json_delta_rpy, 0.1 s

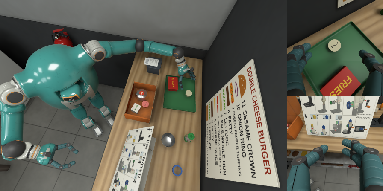R 465 -173 201, 60 59 -54, 70 -72 0, 31, tips 0 -25 146, 12 24 147, -12 24 147. L 498 661 120, 63 4 -77, 6 -100 0, 109, tips 0 64 146, 12 -62 147, -12 -62 147. Base. Camera 708 53 959, -35 31 -89, 63 78 3

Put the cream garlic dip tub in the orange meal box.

{"right": {"grip": 0.26}, "left": {"position": {"x": 2.9, "y": 0.0, "z": -6.1}, "rotation": {"roll": 0.0, "pitch": 0.0, "yaw": 0.9}, "grip": 0.69, "thumb": {"thumb_x": 0.0, "thumb_y": -4.0, "thumb_z": 0.0}, "index": {"index_x": 0.0, "index_y": 3.8, "index_z": 0.0}, "middle": {"middle_x": 0.0, "middle_y": 4.2, "middle_z": 0.0}}}
